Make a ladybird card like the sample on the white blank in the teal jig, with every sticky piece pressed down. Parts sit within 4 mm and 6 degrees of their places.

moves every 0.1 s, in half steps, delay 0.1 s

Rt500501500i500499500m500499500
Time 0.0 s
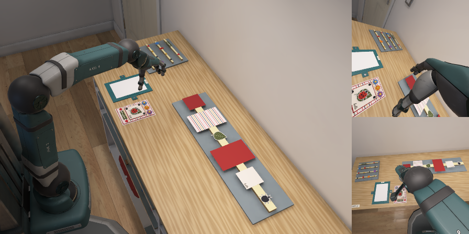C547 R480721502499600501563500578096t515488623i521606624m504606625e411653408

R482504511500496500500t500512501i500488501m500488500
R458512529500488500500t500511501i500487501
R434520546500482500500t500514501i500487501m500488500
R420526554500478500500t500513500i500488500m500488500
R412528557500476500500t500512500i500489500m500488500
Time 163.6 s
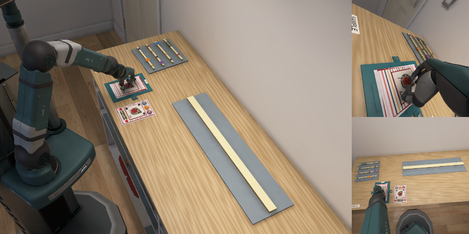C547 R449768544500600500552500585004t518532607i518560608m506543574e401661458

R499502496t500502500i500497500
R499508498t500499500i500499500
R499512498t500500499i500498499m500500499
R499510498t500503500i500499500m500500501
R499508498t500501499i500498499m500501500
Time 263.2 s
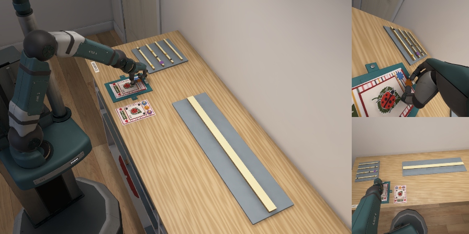C547 R462768552501600501567498574009t518529607i518563608m507544569e398663475

R500512500
hold
Rt500501500i500499500
Rt500499500i500501500
Rt500497500i500503500
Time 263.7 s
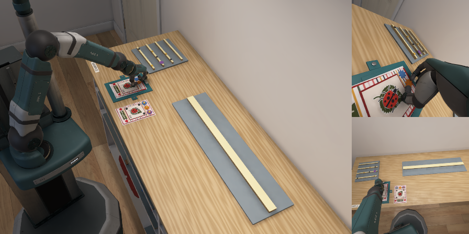C547 R462770552501600501567498574009t517529607i518564608m507544569e399663475

hold
Rt500499500i500503500m500500502
Rm500500504
Rm500500505
hold
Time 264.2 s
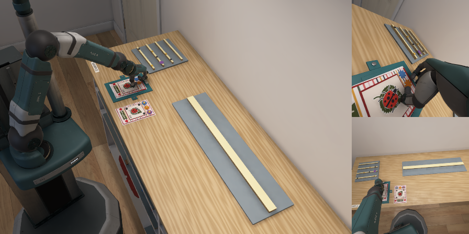C547 R462769552501600501567498574013t517527607i518567608m507543572e398663475

R500498500
R500496500
hold
hold
hold
R499498498499500502500t500502499i500498499
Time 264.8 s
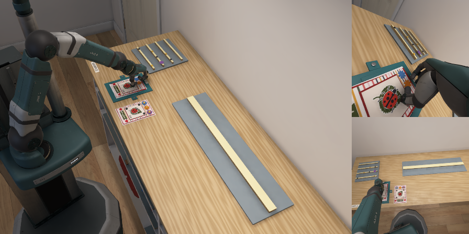C547 R462769552501600501567498574013t517527607i518567608m507543574e398663475

R499498498497500503500t500503499i500497499m500500498
R499500498t500501499i500499499m500500501
R497500497t500502499i500498499m500500499
R494500495t500503500i500496500m500500501
R494500495
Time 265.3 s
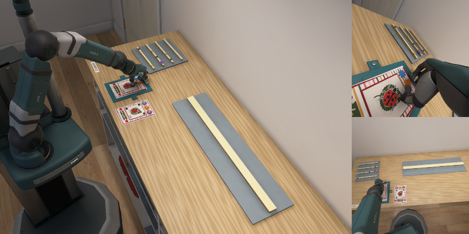C547 R461769551500600500567500574008t517530606i518564607m507543573e398663475

R497500497t500503501i500496501
R497500497t500503501i500496501
R497504497i501495500
R498508499t500500499i500498500
R500510500t500501499i500498499m500500499
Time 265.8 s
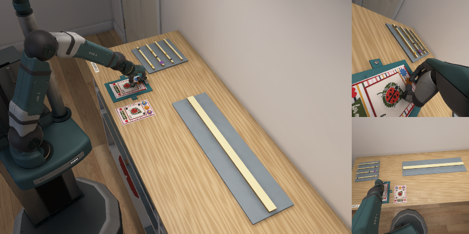C547 R461770550500600500567500574001t518534607i519558608m507543574e398663475

R500510500i500498499m500500497
hold
Ri499502501m500500502
R496508495t500500501i499503502m500500502
Ri499504502
R496508495m500500501
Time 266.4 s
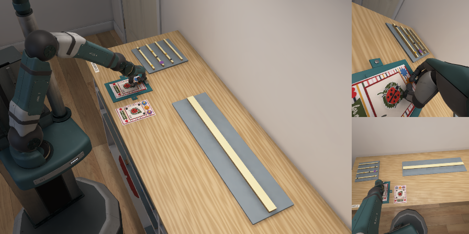C547 R461770550500600500567500574000t517535606i518558607m507543573e398663475

Ri499503502
hold
Ri499502502
R499506498t500496502i499504503
R499500498t500495502i499505503
R502488499
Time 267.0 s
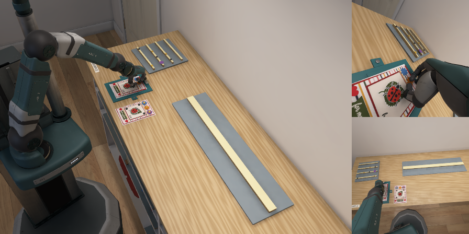C547 R460770550500600500567500574002t517534606i518560607m507543574e398662475

R511466503498500501500t500496501
R523448508498502501500t500494499i499506499
R549458519500504500500t500494500
R576476532500506500500
R590490536500508500500t500498499i500501499
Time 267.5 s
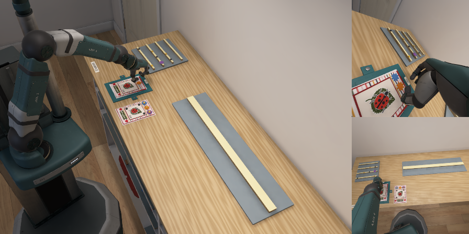C547 R468761553500600499568501573014t517526607i517568608m507543574e401664476

R590492536502508499500
R591492534501506498500
R592494536501506498500
R587496535501506498500
R580494531501506498500
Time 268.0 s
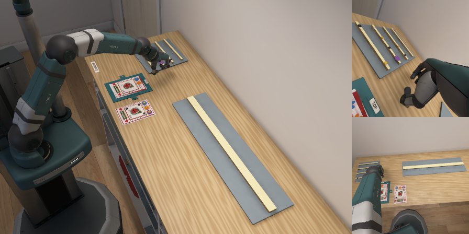C547 R492759563500600500573501569015t518525606i517568608m507543574e415677485

R568494526
R554496522501504498500
R531498512
hold
R501498498
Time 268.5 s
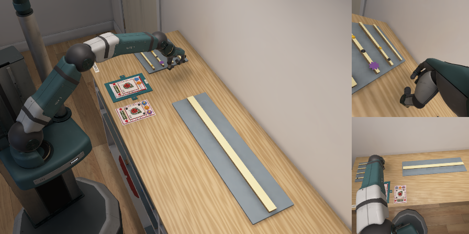C547 R506758569500600500575500566015t518525606i517568608m507543574e422686490

R499500498500500500500
R500500500
hold
B500500499
B500500490
B500500473
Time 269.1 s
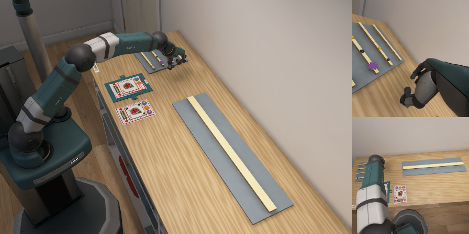C547 R506758569500600500575500566015t518525606i517568608m507543574e422686489

R501500498 B500500454
R503500495 B500500442
B500500440
B500500445
B500500456
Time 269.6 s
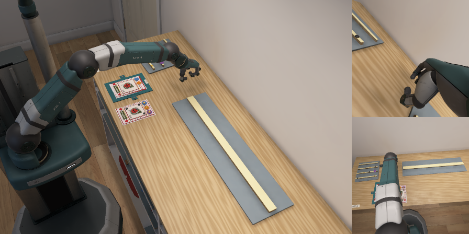C547 R524758540500600500586500551015t518525606i517568608m507543574e427686477

B500500473
R499500502 B502500491
R497500505 B510500501
B516500502
B514500501
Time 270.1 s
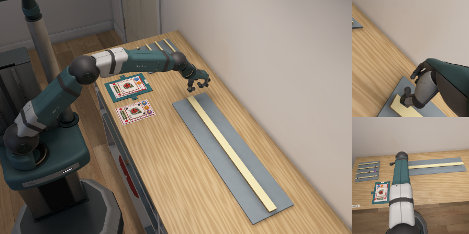C547 R530758528500600500589500546015t518525606i517568608m507543574e430686470

B506500504
B500500516
B499500533
R500500500 B500500549
B500500559
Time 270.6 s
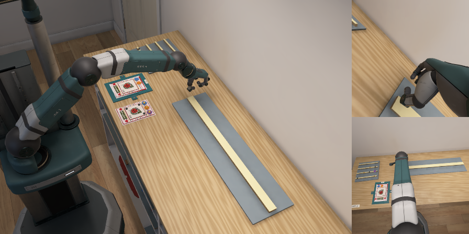C547 R526758536500600500586500551015t518525606i517568608m507543574e429686475

R499498502 B500500567
B500500569
B500500566
R499500498 B500500559
R499500498 B500500547
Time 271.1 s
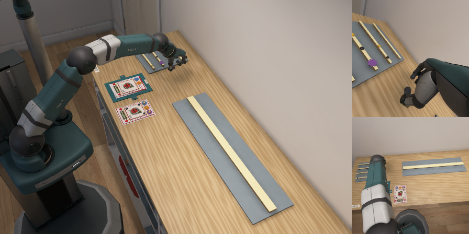C547 R501758573500600500571500571015t518525606i517568608m507543574e421686490

B500500532
R501500498 B500500515
R503500497
hold
hold
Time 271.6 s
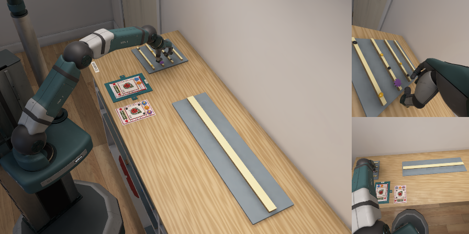C547 R491758583500600500565500576015t518525606i517568608m507543574e419686493

hold
R492514507502498499500
R484528515
R482532518502496499500
R486528515
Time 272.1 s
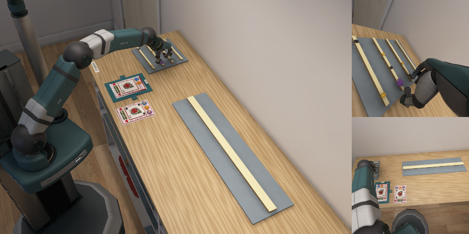C547 R489762585501600501564499577015t518525606i517568608m507543574e418687495

R490524507500498500500
R495520504
R498512501
R498504501
hold
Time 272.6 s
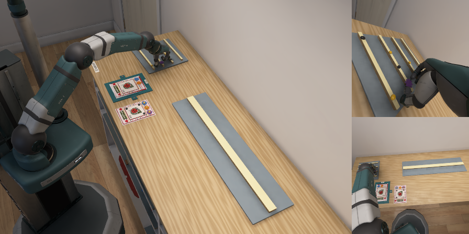C547 R488767587501600501563499577015t518525606i517568608m507543574e419688496

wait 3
R500498500
hold
hold
R499500498
hold
Rt500505500i501495500
hold
Ri501495500
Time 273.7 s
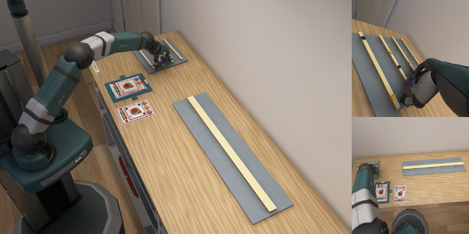C547 R487767587501600501563499577011t518528606i518565608m507543574e419688496

Ri500497500
Rt500497500i500499500
Rt500499500i500498499m500500498
Rm500500497
Rt500502500i500497499m500500497
Rm500500497
Rt500501499m500500497
hold
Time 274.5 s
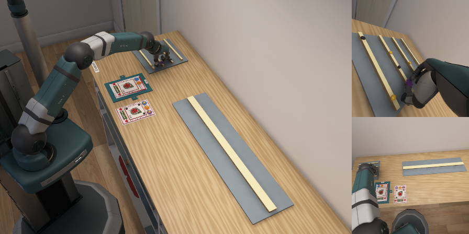C547 R487767587501600501563499577009t518529606i518563608m507543570e419688496

hold
R499482498
R497458497
R488454479i501497499
R473466458
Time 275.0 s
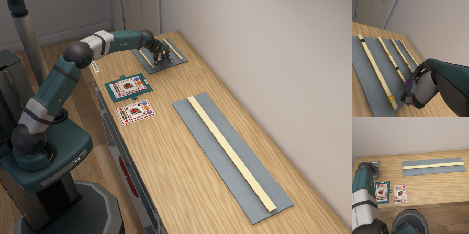C547 R487762586501600501563498577009t518529606i518563608m507543569e417684493

R460482435500502500500
R449494419
R445500412498502501500
R445500412498502501500
R448500413498504501500
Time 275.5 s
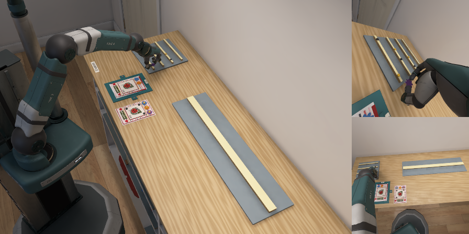C547 R475759567501600501564498577009t518529606i518563608m507543569e406667479

R450500414
R455502425499504502500
R464502440
R476500461
hold
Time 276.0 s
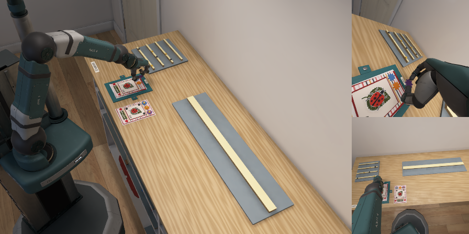C547 R463759547501600501566498575009t518529606i518563608m507543569e397659466

hold
R502500501500500500500
hold
hold
B499500500
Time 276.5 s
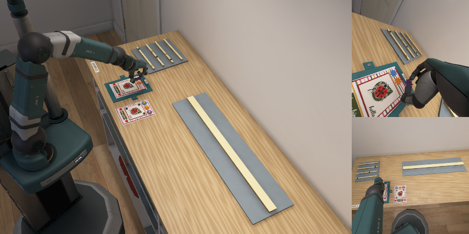C547 R463759547501600501567498575009t518529606i518563608m507543569e397659466

B496500500
hold
hold
hold
hold
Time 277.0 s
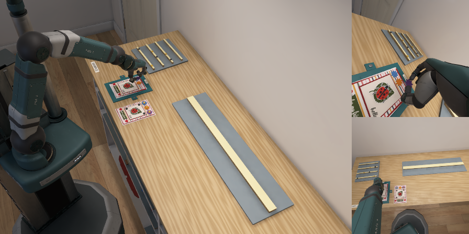C547 R462759547501600501567498575009t518529606i518563608m507543569e396659467

hold
hold
hold
R507518494500502500500
R515536487500504500500
R515540487500504500500
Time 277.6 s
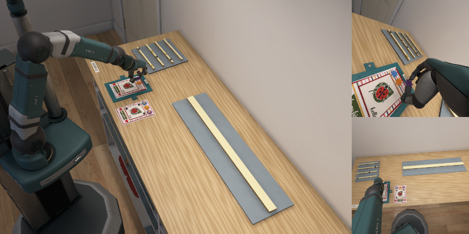C547 R463761546501600501567498574009t518529606i518563608m507543569e398660468

R510534491
R505528494500502500500
R503522497
R502512499
Rt500501500
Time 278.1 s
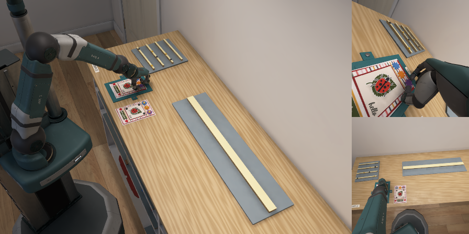C547 R465769545501600501569499573009t518529606i518563608m507543569e401662471

Rt500501500i500499500
R499500498t500499500i500501500
Rt500497500i500503500
hold
Rt500499500i500503500m500500502
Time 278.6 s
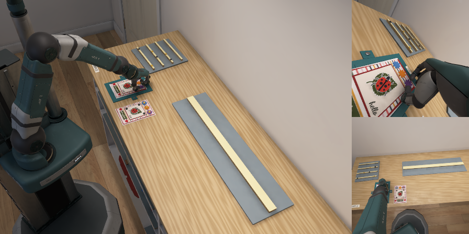C547 R465769545501600501569499573012t518527606i518565608m507543569e401662471

Ri499502500m500500504
Rm500500504
Rm500500503
R500498500
R500496500m499500501
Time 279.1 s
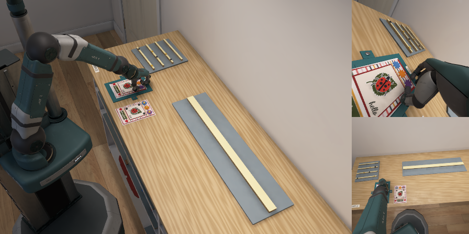C547 R465769545501600501569499573013t518527606i517567608m507543573e401662471

R500496500
Rm500500501
hold
hold
R500498500498500501500t499501500i500498499
Rt500502500i501497499m500500498
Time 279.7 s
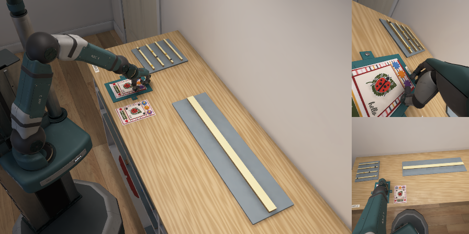C547 R465769545501600501569499573013t518527606i517567608m507543574e400662470

R498500499499500502500t500505500i501495500m500501500
R497500497i500495500
R496500495i500495500m500500501
R496500495t500502500i500495500
R494500495t500502500i501495500
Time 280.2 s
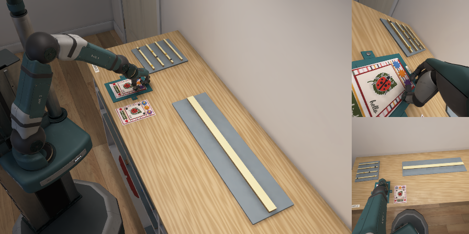C547 R465769544500600500569500573005t518532606i518560608m507543574e400661470

R496500495t500502500
R497504497t500503500
R500508500t500503500
R500510500t500500499i500499499
R500508500t500500499i500498499m500500498
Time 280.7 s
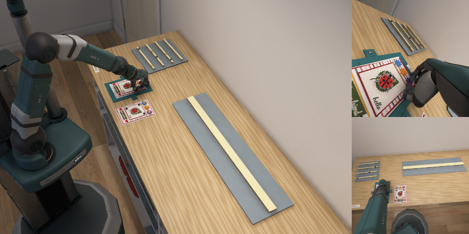C547 R464770544500600500569500573000t518535606i519556607m507543574e400661470

R499508498m500500497
hold
R497506497i500501501m500500499
R494506495i499503501m500500502
Rt500500501i499504502
hold
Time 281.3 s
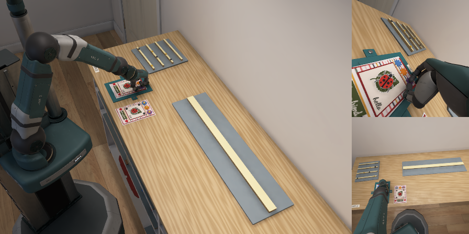C547 R464770543500600500569500573000t517535605i519557606m507543572e400661470

Rt500499501i499503502m500500501
Ri499503502
R499506498t500496501i499506502
R499498498i499506502
R502486499498498501500t500496501i499507502
R507464510t500499501i499505502
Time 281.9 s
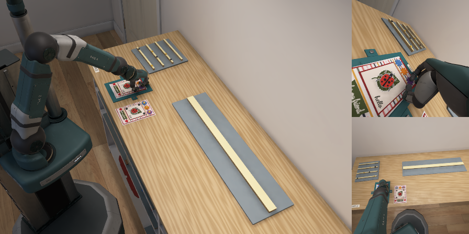C547 R464769543500600500568500573006t517532607i518563608m507543574e399661469

R514446525500498500500t500501500i500500499
R528456552500498500500t501503498i501495498m500500499
R543478577500496500500t500501499i500496499m499500501
R549492590500496500500t500502499i500498499m499500500
R549494590500496500500t500505498i500497498m500500497
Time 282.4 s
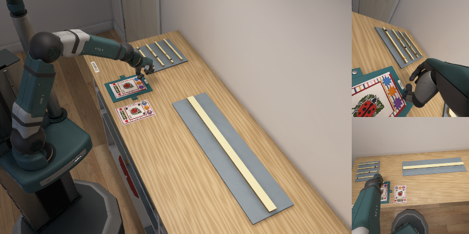C547 R472760558499600499566501575003t518533606i518561607m506543574e404666476

R547492589502496499500t501507497i501495497
R547494590501496498500t501505498i501496498m500500497
R547494589501496498500t500496502i500502502m500500502
R545494583m500500502
R539496570502498499500i499503502m500500502
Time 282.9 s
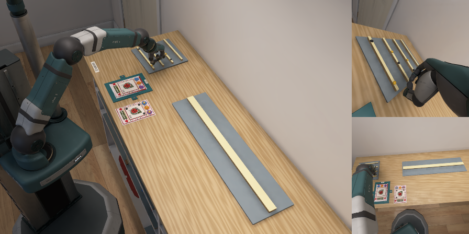C547 R485759582500600499564501577001t518536605i519560607m506543572e415682492

R529496556m500500502
R516496533
hold
hold
hold
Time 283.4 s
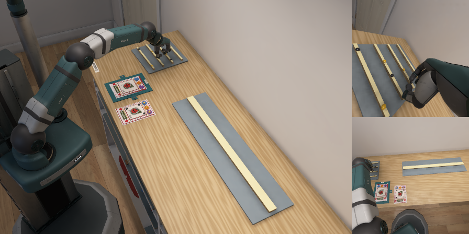C547 R489758589500600500563500578003t518534606i518561607m506543574e419690497

B499500499
B496500492
B489500480
R499500498 B481501465
R499500498 B473501451
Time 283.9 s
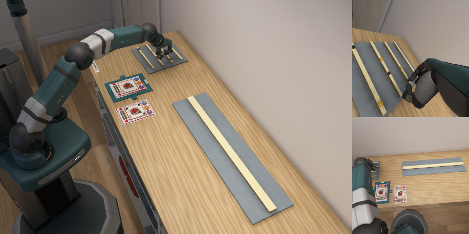C547 R493758585500600500567500574003t518534606i518561607m506543574e418690497

R501500498 B467502440
B462502433
B460503428
R500498500 B459503427
B460503428
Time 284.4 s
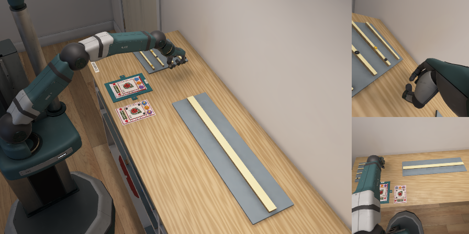C547 R509758563500600500584500555003t518534606i518561607m506543574e414689496

B462502433
B467502441
B472501451
R500500500 B479501463
B487501477
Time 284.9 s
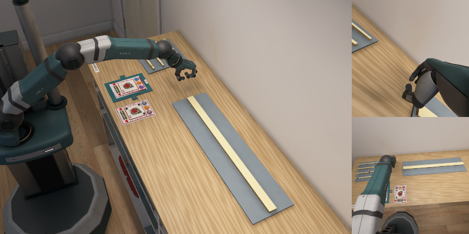C547 R517758543500600500593500537003t518534606i518561607m506543574e410690497

R500500500 B494500491
R500500500 B491500502
R499500502 B478500510
B462500515
B450499521
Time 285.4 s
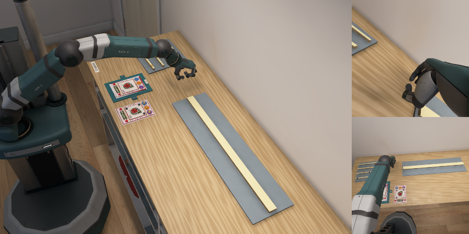C547 R513758554500600500593500537003t518534606i518561607m506543574e407690507

B443499523
B442499523
B446499521
B454499518
B466500513
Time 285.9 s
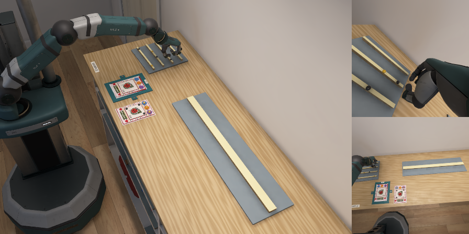C547 R497758595500600500590500544003t518534606i518561607m506543574e395690539

B481500507
hold
hold
hold
hold
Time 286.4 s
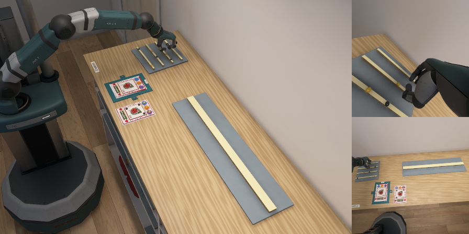C547 R494758601500600500589500546003t518534606i518561607m506543574e393690545

hold
hold
R496514507500498500500 B500500500
R492528515
R490534515500498500500
